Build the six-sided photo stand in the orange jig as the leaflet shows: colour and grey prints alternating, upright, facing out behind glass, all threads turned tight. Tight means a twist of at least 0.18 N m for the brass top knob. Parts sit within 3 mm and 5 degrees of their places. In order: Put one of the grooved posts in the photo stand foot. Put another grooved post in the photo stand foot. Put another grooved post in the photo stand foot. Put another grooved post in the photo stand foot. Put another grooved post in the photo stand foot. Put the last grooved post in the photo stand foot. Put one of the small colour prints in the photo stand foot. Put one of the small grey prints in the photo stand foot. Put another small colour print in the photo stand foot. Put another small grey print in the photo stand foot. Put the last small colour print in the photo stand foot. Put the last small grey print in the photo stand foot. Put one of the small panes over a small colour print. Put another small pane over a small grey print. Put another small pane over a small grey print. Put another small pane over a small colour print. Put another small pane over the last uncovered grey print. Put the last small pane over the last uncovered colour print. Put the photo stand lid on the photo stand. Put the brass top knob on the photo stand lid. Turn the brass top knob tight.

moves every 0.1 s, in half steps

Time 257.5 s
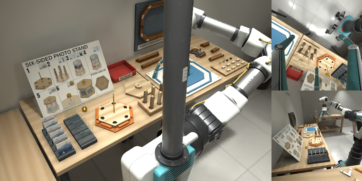C540 R548672473500600500422500437175t500404700i583548700m417548700e629618443

R498498496
R498498498t500506500i495497500m505497500
R496498502t500512500i490494500m510494500
R496496504t500512500i490494500m510494500
Rt500511500i491495500m509495500
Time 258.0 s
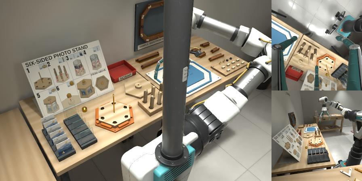C540 R547672473500600500422500438157t500415700i573542700m427542700e629617443

R496496500t500511500i490495500m510495500
Rt500511500i491495500m509495500
Rt500511500i491495500m509495500
Rt500511500i491494500m509494500
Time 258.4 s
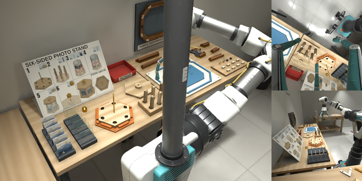C540 R547672474500600500422500438130t500430700i562536700m438536700e629617443

Rt500511500i491494500m509494500
Rt500511500i490494500m510494500
R498496496t500511500i490495500m510495500
R498494494t500511500i490495500m510495500
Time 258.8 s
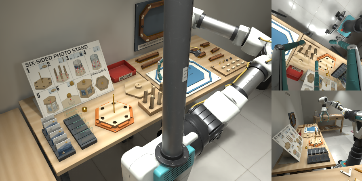C540 R547672474500600500422500438101t500444700i550529700m450529700e629617443

Rt500512500i490494500m510494500
Rt500512500i490494500m510494500
Rt500512500i490494500m510494500
Rt500512500i489494500m511494500
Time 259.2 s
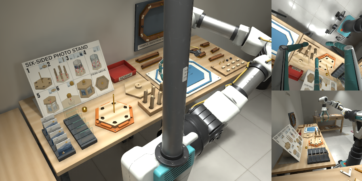C540 R547672473500600500422500438071t500460700i537521700m463521700e629616443

Rt500512500i489494500m511494500
Rt500513500i489494500m511494500
Rt500512500i489494500m511494500
R500498498t500506500i490494500m510494500
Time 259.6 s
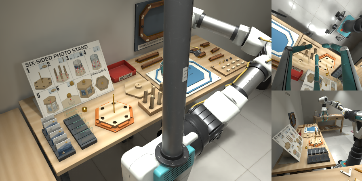C540 R547672473500600500422500438039t500477700i523514700m477514700e629616443

Rt500504500i495497500m505497500e504506502
R500500498t500504499i497498499m503498499e506500502
Rt500501500i499499500m501499500e506494502
R498500496e506490502
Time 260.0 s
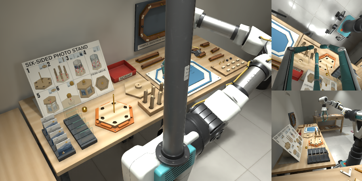C540 R547672473500600500422500438026t500482699i517510699m483510699e629615443

Rt500499500e506488504
Re508484504
Re508482502
Re508480502
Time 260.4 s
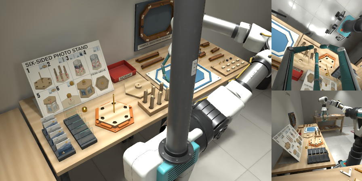C540 R547672473500600500422500437026t500481699i517510700m483510700e630611443

Re508478502
Re508474502
Re508474502
Re508474502
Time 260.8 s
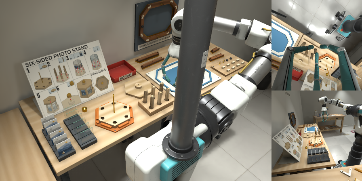C540 R547672473500600500422500438026t500481699i517510700m483510700e630605443

Re508476504
Re508472504
Re506470504
Re506470504
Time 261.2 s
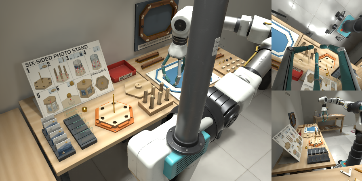C540 R547672473500600500422500438026t500481699i517510700m483510700e631599444

R498498496e506470504
Re504468504
Re504468504
Re504468504
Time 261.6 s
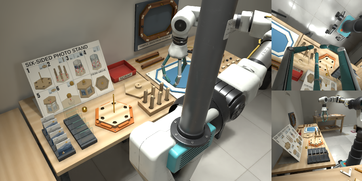C540 R547672473500600500422500437026t500481699i517510700m483510700e630592444

R498496498e502470504
Re502472504
Re502472504
Re502472506
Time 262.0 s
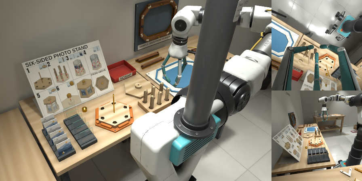C540 R547672473500600500422500437026t500481699i517510700m483510700e630586445

Re500466506
Re500470506
Re500476504
Re502486502
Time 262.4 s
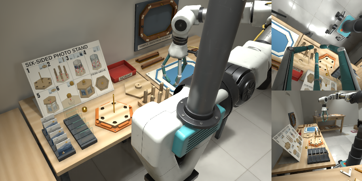C540 R547672473500600500422500437026t500481699i517510700m483510700e629579447

R498496498e502494502
Re504498500
hold
hold
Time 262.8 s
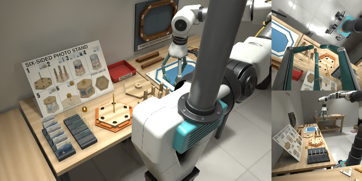C540 R547672473500600500422500437026t500481699i517510700m483510700e629577447

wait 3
R500498498
R502498500
R506498502
R508500504500502502500e518522489
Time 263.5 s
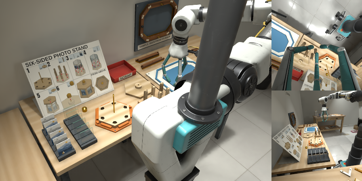C540 R548672474500600500422500437026t500481699i517510700m483510700e629578447

R508500506e520526489
R508502508500502504500
R508502508
R508504506498500504500e516536489
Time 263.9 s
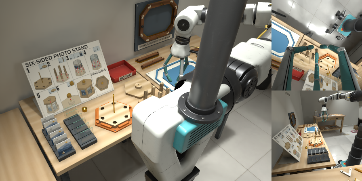C540 R549673475498600500421498438026t500481699i517510700m483510700e632581445

R506506506e516538491
R502508506496498504500e516540491
R500510506496498504500e512538493
R494512506496496506500e508538496
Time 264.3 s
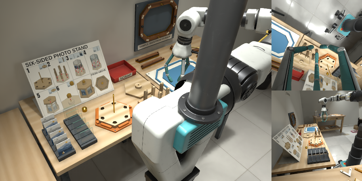C540 R551674476496600498422495438026t500481699i517510700m483510700e634588444

R490512504496494506500e504542500
R484512503498492506500e500540506
R478512503498490504500
R472512501498488504500
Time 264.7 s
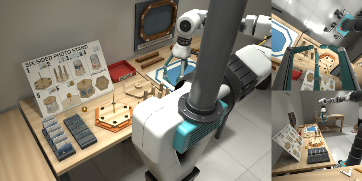C540 R549676477493600496424492435026t500481699i517510700m483510700e634596444

R468512501496486504500
R464512500496484504500e483538519
R460508502498482504500e479526521
R458504502500480502500e473516525
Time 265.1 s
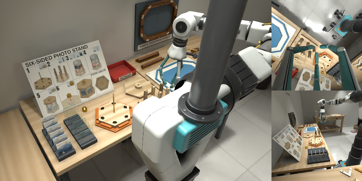C540 R543679478491599493430489429026t500481699i517510700m483510700e631603447

R454500504502480500500e467512530
R454498506502480500500e465512530
R456494506504478498500e465506530
R458492506504478498500e465506528
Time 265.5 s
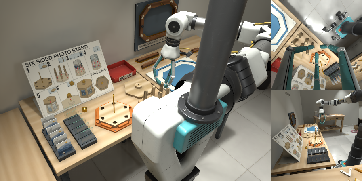C540 R536679479492599493439489422026t500481699i517510700m483510700e625606452

R460488508504480498500e463500528
R462488508506480496500e463494528
R466486510506482496500e465488526
R470484509508482494500e469484523
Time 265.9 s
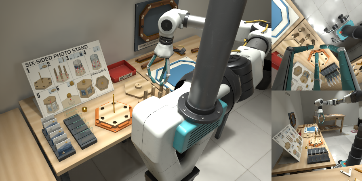C540 R531678481494600494448492415026t500481699i517510700m483510700e619605457

R474482509506484496500e473484519
R478482509506486494500e477486517
R482484509506488496500e481486513
R484484507506490496500e484486511
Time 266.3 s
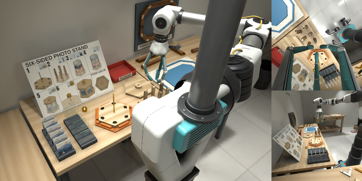C540 R527676483498600497455496411026t500481699i517510700m483510700e614603461

R488486507506492496500e486488509
R490488504504494496500e492490506
hold
R496494500502496498500
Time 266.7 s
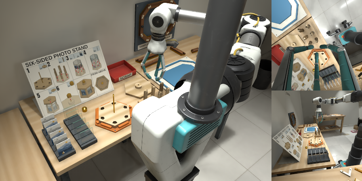C540 R526674484500600499458499409026t500481699i517510700m483510700e612601462

hold
hold
hold
R500490498
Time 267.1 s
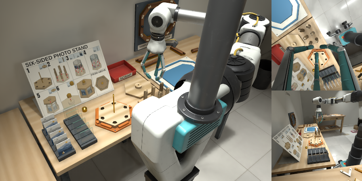C540 R526674485500600500459500409026t500481699i517510700m483510700e611601463

hold
R500520498
R500562496
R500590496
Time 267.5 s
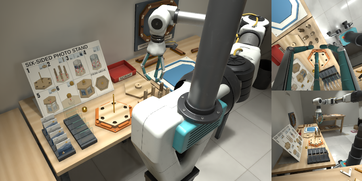C540 R526678485500600500459500409026t500481699i517510700m483510700e611602463

R500594496
R500580496
R500564496
R500540496
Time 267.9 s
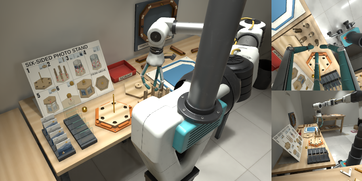C540 R526690485500600500459500409026t500481699i517510700m483510700e610606463

hold
hold
hold
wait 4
R498518498
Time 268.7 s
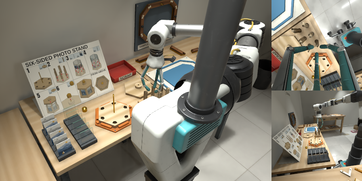C540 R526693485500600500459500409026t500481699i517510700m483510700e610606463

R500540498
R500560498500498500500
R500566498502496502500
R500562496
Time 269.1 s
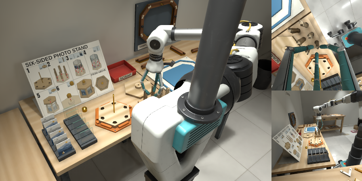C540 R526699485500600500459500409026t500481699i517510700m483510700e609609463

R502552496t500502500i497498500m503498500
R500536496t500505500i495497500m505497500e498506500
R500520498i495497500m505497500
Rt500505500i495497500m505497500
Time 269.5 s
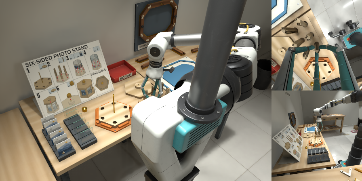C540 R526708485500600500461500408018t500484699i513508700m487508700e609610463

Rt500505500i495497500m505497500
Rt500501500i498499499m502499499
Rt500503498i493496497m507497497
Rt500507497i487493495m512494495
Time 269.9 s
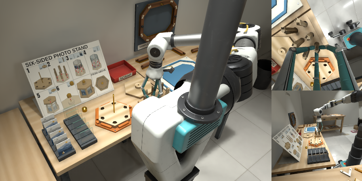C540 R526708485499600501461500408014t500487700i512507700m489506700e609610463

Rt500508497i488493495
R500480496t500507498m510495496
R500448496m510496496
R498404496
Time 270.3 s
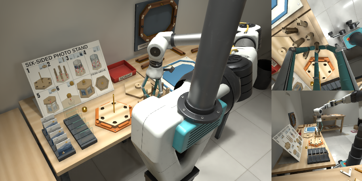C540 R526706485499600500461500408012t500488699i511506700m490505699e609610463

R498364496
R482340497500498500500
R456334496498498500500
R416356498496490500500e436468535
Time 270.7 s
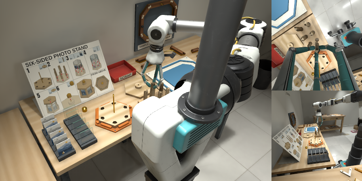C540 R525687485499600501461500408012t500488699i511506700m490505699e610604463

R374392500490482504500m510497496e394480549
R344430501486472507500
R326460502484466509500
R320478500482464509500
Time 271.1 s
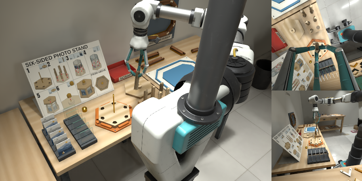C540 R502670485496600494473493404012t500488699i511506700m490505699e591602471

R318492500482462509500
R326518500480460509500
R340556501482460509500
R376592500482464509500m510498497
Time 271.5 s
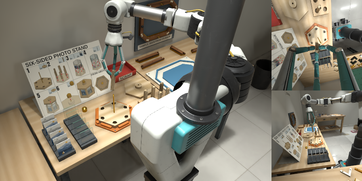C540 R474672485495598482494481402012t500488699i511506700m490505699e563606475

R420616500486470507500
R462616500488476505500
R488600499492484504500
R498572498496490502500
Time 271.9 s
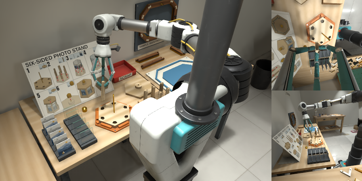C540 R463690485496596473510474404012t500488699i512506700m490506699e550615473

R500540498
hold
hold
hold
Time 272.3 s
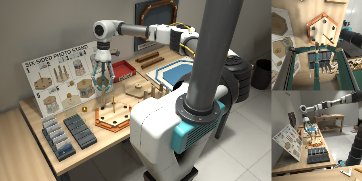C540 R463695485496596472512473404012t500488699i512506700m490506699e549617472

hold
hold
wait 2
R492510504500506496500
R487524513498510490500
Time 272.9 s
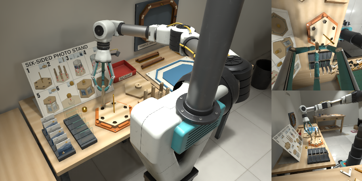C540 R463696486496596473510473404012t500488699i512506700m490506699e549617472

R485536515498510490500
R487540513t500505498i487494495
R494536506
R498528502
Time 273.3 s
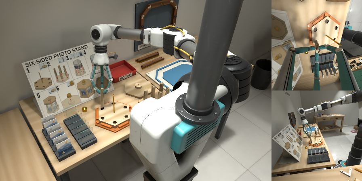C540 R461702488499596471506471404012t500488698i512507700m490506699e542620470

R498516502502500500500
R496508502
R498502504
R502500504502500500500
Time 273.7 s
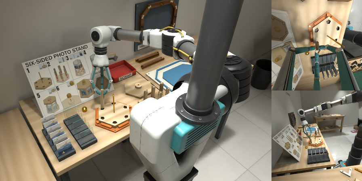C540 R461704489499596472506472404012t500488698i511507700m490506699e541621470

R502498496508500500500
R499496486516500497500
R497494472526500497500
R494494462532500497500
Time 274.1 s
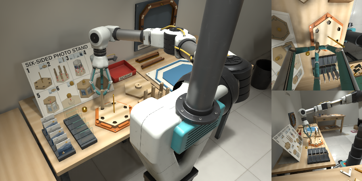C540 R461704488500598480506480402012t500488698i511507700m490506699e543619470

R496498458536500494500
R494502458536500494500
R497506468526500495500
R497510480
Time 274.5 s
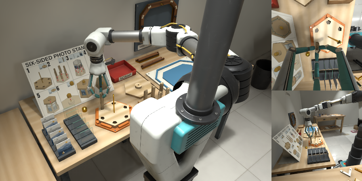C540 R460704484503600497505497400012t500488698i511507700m490506699e545616471

R499512488
R500512492502500500500
hold
hold
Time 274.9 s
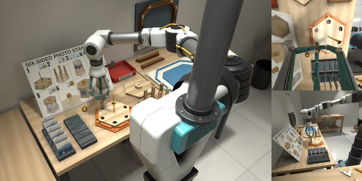C540 R460707483504600499505499400012t500488698i511507700m490506699e545617471

hold
Rt501505499i486493494m509497497
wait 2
Rt500503499i493497498m505499499
R500496498t500500499i500500501m501500500
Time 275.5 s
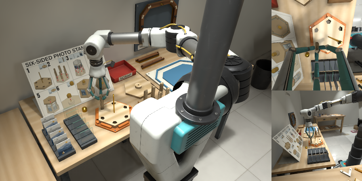C540 R460707482503600499505499400012t500488699i511506699m490506699e545617471

Rt500499500i501501500m499501500
Rt500498500i501501500m499501500
Rt500498500i501501499m498501499
Rt500497500i502501500m498501500
